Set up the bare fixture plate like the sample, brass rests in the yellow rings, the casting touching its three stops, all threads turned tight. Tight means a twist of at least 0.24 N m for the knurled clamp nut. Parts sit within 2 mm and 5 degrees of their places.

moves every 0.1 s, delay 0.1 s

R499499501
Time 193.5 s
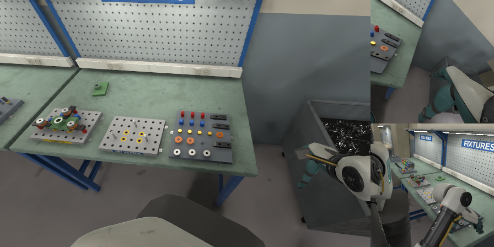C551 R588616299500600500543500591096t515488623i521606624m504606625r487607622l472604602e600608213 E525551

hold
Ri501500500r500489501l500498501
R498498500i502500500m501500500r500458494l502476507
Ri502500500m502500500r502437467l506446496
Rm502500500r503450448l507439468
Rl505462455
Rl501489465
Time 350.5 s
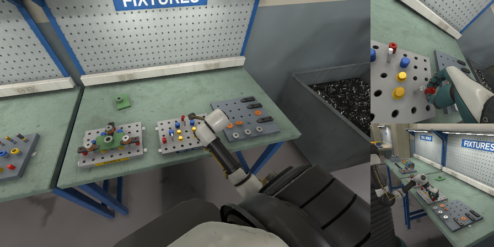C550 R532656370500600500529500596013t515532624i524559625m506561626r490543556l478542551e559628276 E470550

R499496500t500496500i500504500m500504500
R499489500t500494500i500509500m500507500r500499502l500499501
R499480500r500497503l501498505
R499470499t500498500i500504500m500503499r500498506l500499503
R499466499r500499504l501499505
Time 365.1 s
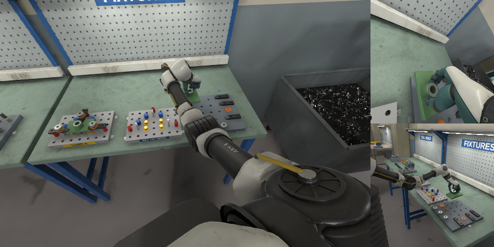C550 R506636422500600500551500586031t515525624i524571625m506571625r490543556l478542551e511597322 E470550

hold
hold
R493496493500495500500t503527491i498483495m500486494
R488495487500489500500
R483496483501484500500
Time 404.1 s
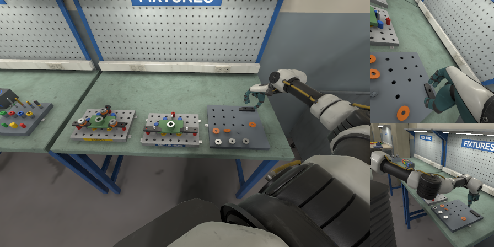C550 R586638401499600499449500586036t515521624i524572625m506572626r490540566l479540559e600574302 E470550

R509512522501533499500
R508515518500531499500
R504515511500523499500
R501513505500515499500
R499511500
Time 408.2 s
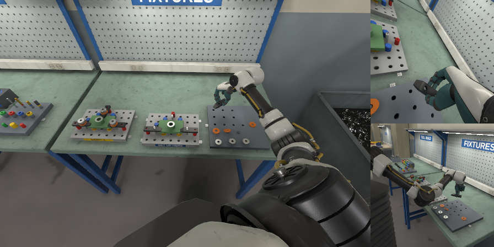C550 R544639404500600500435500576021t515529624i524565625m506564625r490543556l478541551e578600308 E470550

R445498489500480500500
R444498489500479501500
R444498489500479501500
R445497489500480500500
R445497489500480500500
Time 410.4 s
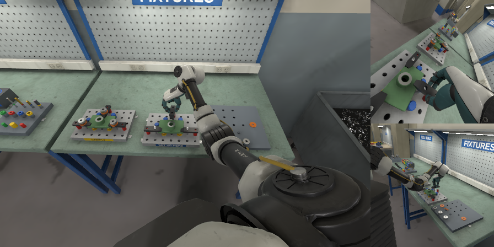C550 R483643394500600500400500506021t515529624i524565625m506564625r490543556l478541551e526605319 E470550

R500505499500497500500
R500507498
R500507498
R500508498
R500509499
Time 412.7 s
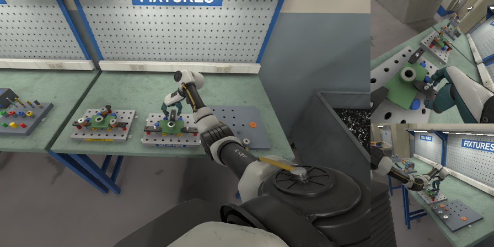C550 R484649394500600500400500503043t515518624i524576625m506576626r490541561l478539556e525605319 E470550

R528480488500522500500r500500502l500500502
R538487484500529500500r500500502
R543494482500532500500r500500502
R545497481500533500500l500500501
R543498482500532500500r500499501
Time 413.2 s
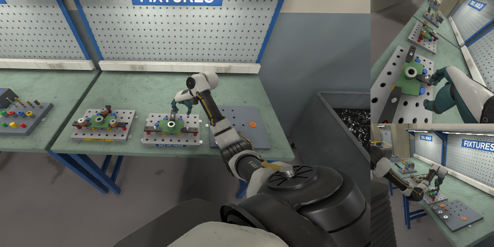C550 R499641388500600500409500541046t515517624i524577625m506577626r490541565l479539559e545615308 E470550

R543499482500532500500
R544499482500533500500
R543499482500533500500
R543499482499533500500
R543500483499533500500
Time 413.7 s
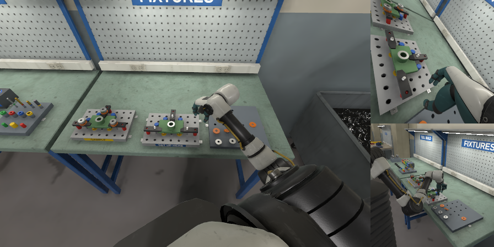C550 R521641379500600501447500585046t515517624i524577625m506577626r490540566l478539560e573616293 E470550

R539503485500530500500
R531508488500525500500
R519511492500517500500
R508513496
R501512499
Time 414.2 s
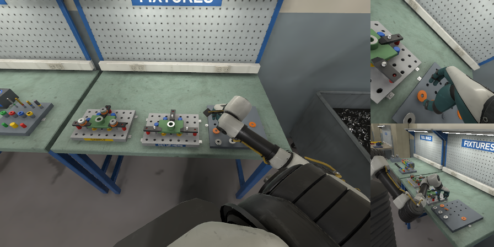C550 R539644373500600501490499600046t515517624i524577625m506577626r490540566l478539560e589607284 E470550

R499511500499501500500
R498506500
hold
R499499500
hold
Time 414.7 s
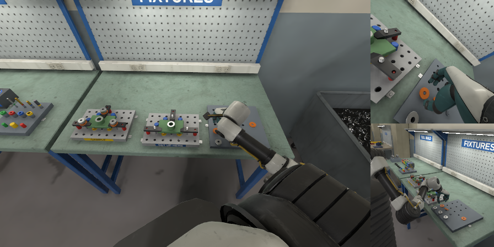C550 R539649372499600500493500600046t515517624i524577625m506577626r490540566l478539560e587611281 E470550

R499499500
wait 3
R498499500
hold
hold
R499499500
hold
R499500500
R499505500
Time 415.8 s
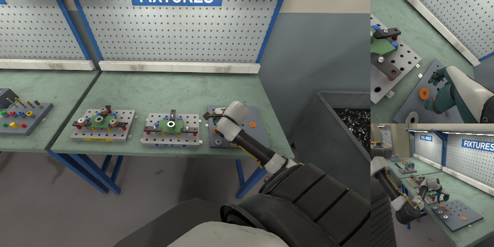C550 R539649373500600500493500600046t515517624i524577625m506577626r490540566l478539560e586611281 E470550

R500512501
R500517501
R500519500t500505500i500495500m500495500
R499515500
R499511499t500505500i500495500m500495500
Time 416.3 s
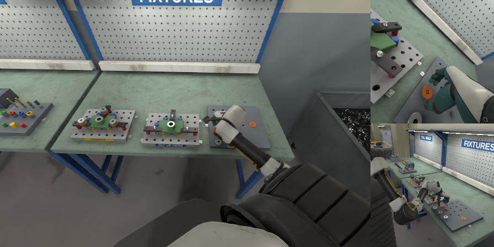C550 R540656373499600500493500600044t515517624i524576625m506576626r490540566l478539560e582615279 E470550

R499505500t500504500i500495500m500495500
Rt500504500i500495500m500495500
Rt500504500i500495500m500495500
Rt500499500i500501500m500494500
Rt500505499i500498500m500498499
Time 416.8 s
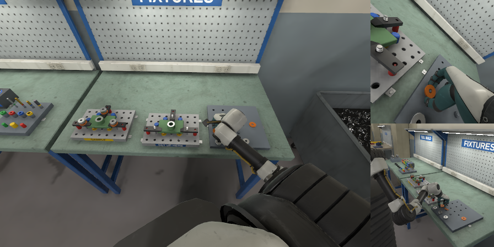C550 R540659373499600500493500600031t515523625i524569626m506569626r490540566l478539560e581617278 E470550

Rt501511498i499496499m500497498r500501498l501501498
Rt501513497i499495499m500497498r500500497
R499495499t500508498i499497499m500497499r500500497l501500497
R499489499t500508498i500496499m500496499r500500497l500500498
R496479499t500509498i500494498m500495498r500500497l500500498
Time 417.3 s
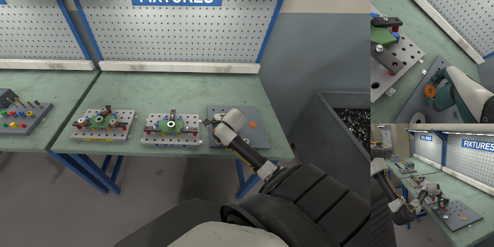C550 R540659373499600500493500600029t515524624i524569626m506568625r490540563l479540557e581616278 E470550

R493467499r500500497l500500498
R483460499i499495499r500500497l501501498
R470460497t501510498l501501498
R458470495r500501497l500501498
R450482495t501511498l500500498
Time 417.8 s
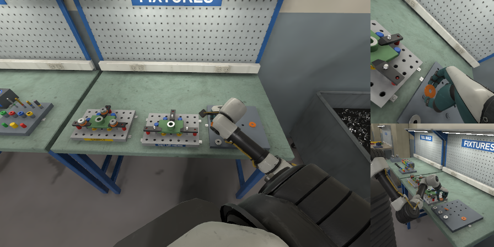C550 R533644372499600500493500600029t515524624i524568625m506568625r491540559l479540554e579616283 E470550

R447492494t501512498i499494499l500501498
R447497494r499501499
R453501494l500501499
R462504495
R474505496r500502499
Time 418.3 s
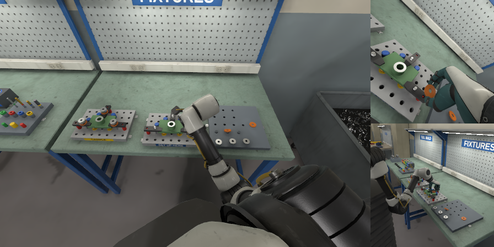C550 R509639370500600500493500600029t515524624i524569626m506568625r490542556l479542551e538630282 E470550

R487507498
R495508499
R499509499
R499506499
hold
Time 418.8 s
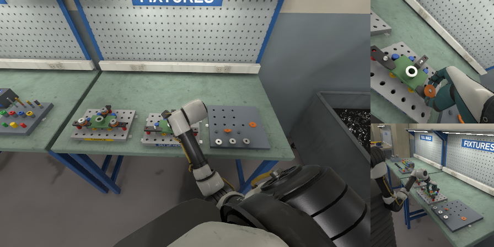C550 R502643369500600500493500600029t515524624i524569626m506568625r490543556l478542551e528631278 E470550

hold
hold
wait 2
R501498499
hold
R500498498
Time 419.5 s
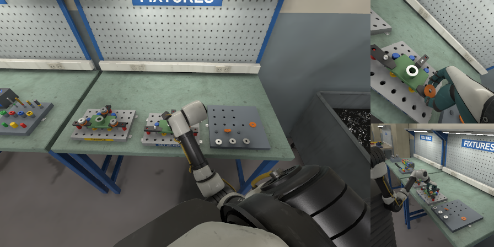C550 R502644369500600500493500600029t515524624i524569626m506568625r490543556l478542551e528631278 E470550

hold
hold
hold
R500502500
R500505500
R500507499
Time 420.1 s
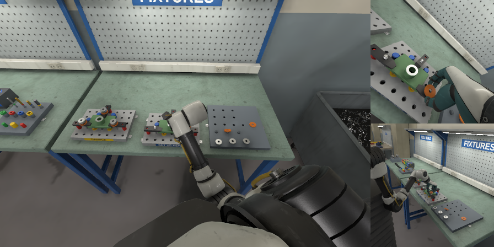C550 R502645369500600500493500600029t515524624i524569626m506568625r490543556l478542551e528631277 E470550

R500507499
R499507499
R499506499
R499503499
hold
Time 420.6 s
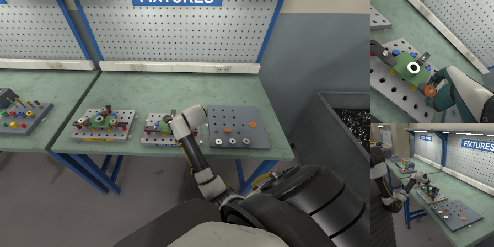C550 R502649369500600500493500600029t515524624i524569626m506568625r490543556l478542551e529632276 E470550

hold
hold
R499499499500503499500t501509498i499495499m500496499
R499499499500505499500t500503500i500498500m500498500
R499498499500504500500t500499500i500501500m500501500
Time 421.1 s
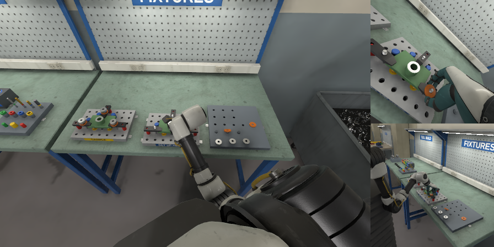C550 R502650369500600500495500600029t515524624i524569626m506568625r490543556l478542551e529632276 E470550

R499496499t500497500i500503500m500503500
R500492499t500495500i500505500m500505500
R500486499t500493500i500508500m500508500r500499502l500499501
R499482499t500495500i500506500m500506500r500498506l501498505
R499479499i500503500r500498504l500499504
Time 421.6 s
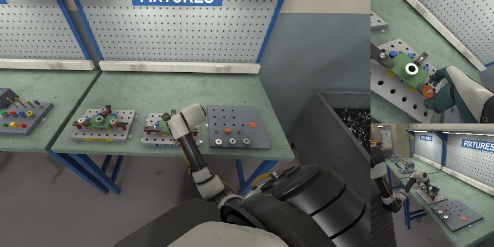C550 R503646369500600500498500600043t515518625i524576626m506576626r490543557l478541552e527631276 E470550

R499482499r500497504l500499503
R499487499r500498504l501498503
R499493500
Rl501499502
Rr500500502l500500501
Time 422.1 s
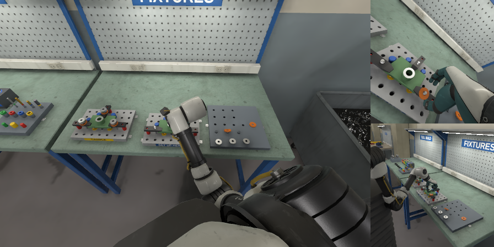C550 R502640369500600500498500600046t515516625i524578626m506577626r490539564l479538558e526630279 E470550

hold
Rr500501501l500501501
Ri499501500m500499499
Rt500494501i498508501m499490495
Rt500483501i495518501m499475480
Rt501477499i495521499m500469461
Rt501479497i494519496m500480462r500500501l500500501
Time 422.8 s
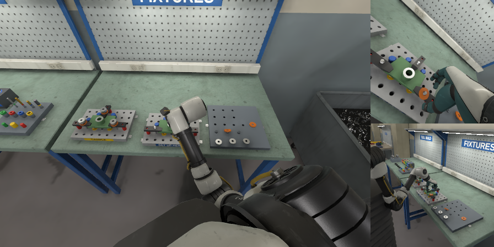C550 R502640369500600500498500600055t515505626i520592627m506557611r490540565l479539559e526630279 E470550

Ri496511497m501493475
Rm501499488
Rm500499494
Rm500499496
hold
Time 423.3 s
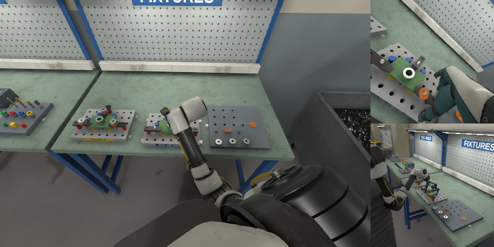C550 R502640369500600500498500600072t515488623i515606624m506544576r490540566l479539560e526630279 E470550

R502497500501499500500t500515502i500491502m500500499
R508495504501496500500t500518499i500488502
R518495512500491500500t499516496i499487501
R531496521500485500500t499511488i499488493
R541497526500482500500t501511485i500489489
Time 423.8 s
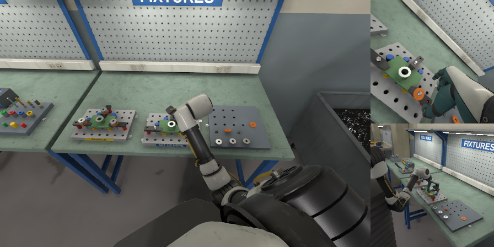C550 R508639373500600500489500599046t515507621i515592625m506543574r490540566l479539560e534630283 E470550

R545497526500480500500t500505491i501489483
R544497523500480500500t500502496i501496494
R545497520500480500500t500504497i500499502m500500499r500500499l500500499
R546498518500480501500t500502497i500498497m501500500l501500500
R550498515501480501500t500501500i500498497m500500499
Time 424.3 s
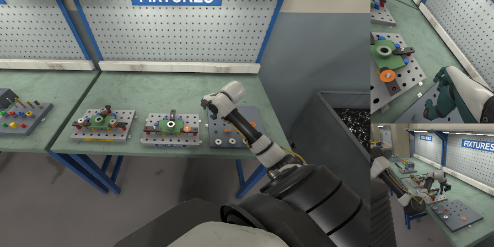C550 R530639385501600499455501589031t516516608i515580614m506543574r490540566l479539559e575612295 E470550

R553498513501480501500t500503500i501495495m500500498r500500498l500500498
R555498509500480500500t500501499i499502500m500500501r500500501l499500500
R555498506500481500500t501503498i500499500m499500500r499500500l500500499
R552498501500482501500t500498499i500501498m500500501r500500501l500500501
R551497497500483501500t500498500i500500498
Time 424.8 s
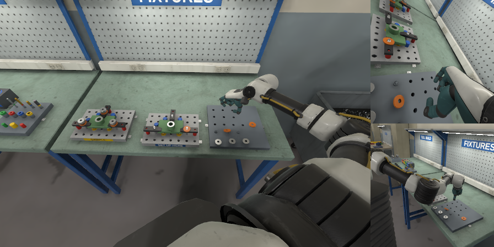C550 R558639390500600500427500569026t516519606i516577609m506543574r490540566l479539559e600578299 E470550

R551497493500483500500
R551498490500482500500m500500501
R549505488500481500500
R543514487500482501500
R529522488500485500500
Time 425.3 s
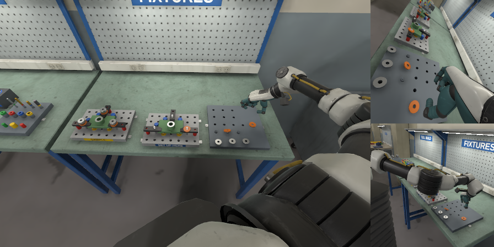C550 R584640387500600501410500543029t516517607i516577608m506543574r490540566l478539559e602567302 E470550

R514526492500487500500
R503523495499491499500
R498517497499495500500
R497510498500498499500
R497508498
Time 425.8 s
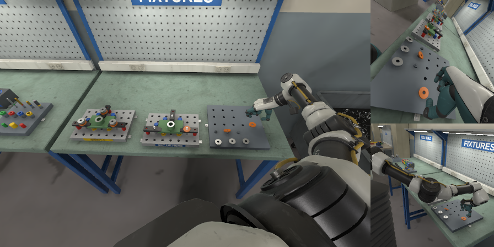C550 R591652384499600500404499528029t516517607i516577608m506543575r490540566l478539559e593582306 E470550

R499504498
R499501498500500500500
hold
hold
hold
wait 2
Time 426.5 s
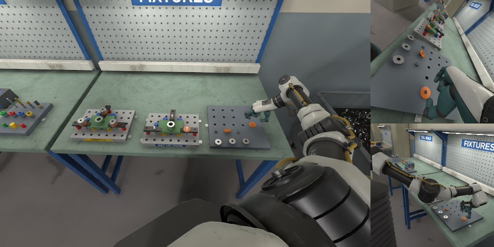C550 R591654384499600500404499527029t516517607i516577608m506543575r490540566l478539559e591585307 E470550

R499496497
hold
hold
hold
R497505498
R497512499
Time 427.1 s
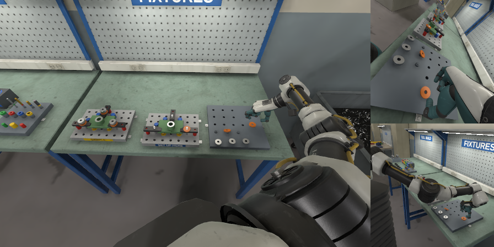C550 R591654384499600500404499528029t516517607i516577608m506543575r490540566l478539559e592584307 E470550

R497518499
R498518499
R498515498
R498509498
R498503497
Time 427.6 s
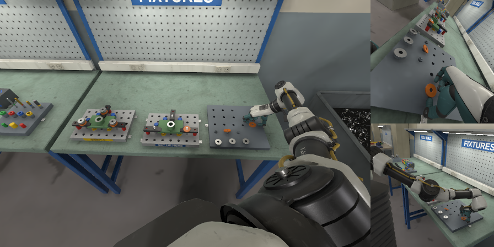C550 R590663384499600500404499528029t516517607i516577608m506543575r490540566l478539559e584589311 E470550

hold
hold
hold
Rt501505500i501495500
hold
Ri501495500
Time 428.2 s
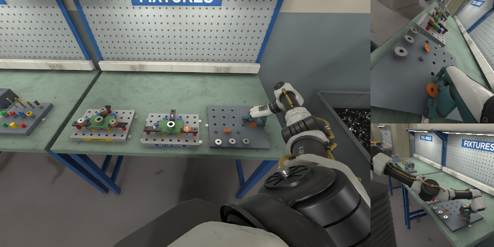C550 R590664384499600500404499527027t516518607i516576608m506543575r490540566l478539559e583589313 E470550

Rt500503500i500495500
Ri500495500
Ri500495500
Rt500498500i500499500
Rt500501499i500498499m500500498r500500499l501500499
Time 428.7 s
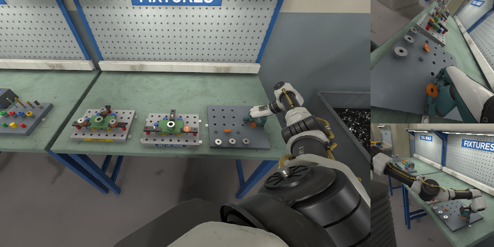C550 R590664384499600500404499528020t517522607i517569608m506543575r490540566l478539559e583589313 E470550

Rm500500497r500500497l501500498
Rt501505499i501496499m500500497l501500497
Ri501495499m500500497r500500497
Rm500500497r500500497l500501498
Rt500503499m500500497
Rr499501498l500501498
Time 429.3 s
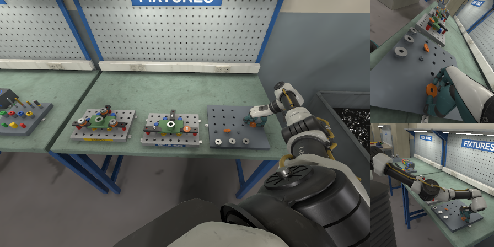C550 R591664384499600500404499528018t517523607i517569608m506544570r491540562l479539556e583589313 E470550

Rm500500498
hold
R498497498
hold
R498496497
R498496497t499504499i501494498r500501499
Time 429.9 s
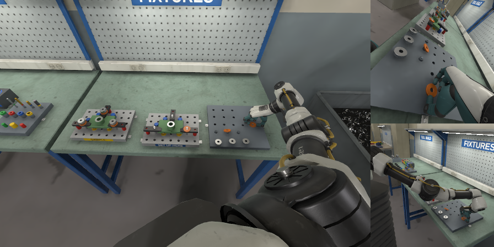C550 R590664384499600500404499528018t518523607i517569608m506544567r490541560l479540554e583589313 E470550

Rt499504498i501493497m500501498r500501498l500501499
R498496497i501494498l500501498
R498496497t499502499i500496499r500501498
R498494497r500501500l501500500
R498490498i501496498m500500501r500500501
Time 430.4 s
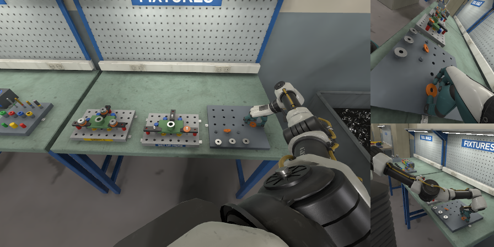C550 R590663384499600500404499528018t517523607i517569608m506545565r490542558l478541552e584589312 E470550

R499483498i501496498
R496470498
R491459496
R481453495500499500500
R469455494t500503499i500496499l500499501
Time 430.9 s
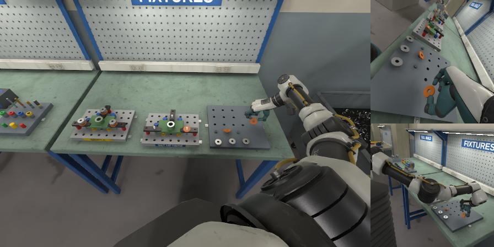C550 R588650384500600500404500527016t516524606i518566607m506545566r490542559l479541553e592584306 E470550

R456467494500499500500t501503499i500497500l500499500
R447479493500499500500t501504500i500497501m500499508r500499507l500498506
R444490492500499501500t501504501i500497502
R443495492500499501500t500504501i500496501
R457498494t500504500i500495500r500500502
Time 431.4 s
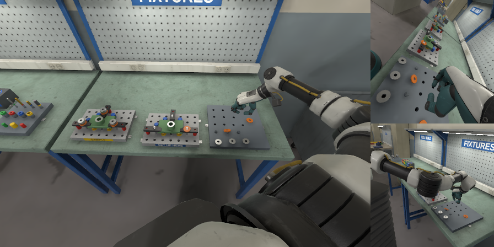C550 R565639381500600500403500525008t517529606i518561608m506543573r490540565l478539559e602570302 E470550

R479498498t501504500i501494500
Ri501495500
Rt500503500i501495500
R500498498t500503500i501495500
Rt499503500
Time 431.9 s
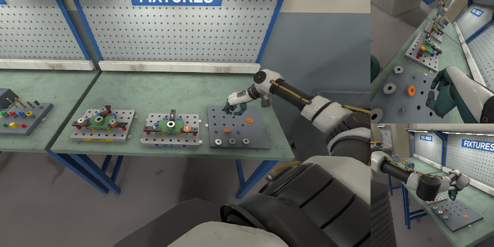C550 R556638381499600500403499525000t518535607i519553608m506543574r490540566l478539559e600575302 E470550

Rt500504500
R500498499t500498500i499509500
R506498501500502500500t499485500i497520500
R514498504500505500500t497480500i497521499
R527498509500510500500t498485501i497517499
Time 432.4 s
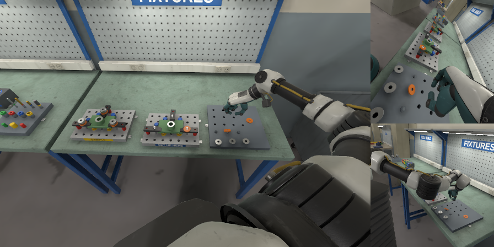C550 R558638381499600500404499527011t517529607i518565609m506544574r490540566l478539559e601573302 E470550

R539499513500514499500t499492500
R546501515500516499500t501497500
R547503515500516500500t500498499
R543510513500516500500t500499500
R536518511500515499500
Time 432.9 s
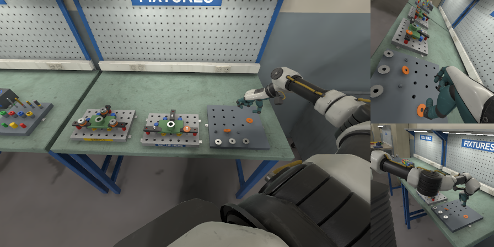C550 R580640389499600500414499550029t516517607i516577608m506544574r490540566l478539559e602568302 E470550

R523523506500513499500
R511523503500510499500
R503518500501506499500
R499513499
R499509498
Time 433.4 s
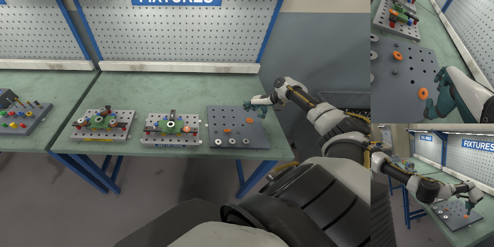C550 R589651391500600500424500565029t516516607i516577608m506544574r490540566l478539559e598579302 E470550

R499507498500501500500
R499503499
hold
hold
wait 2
R499504499
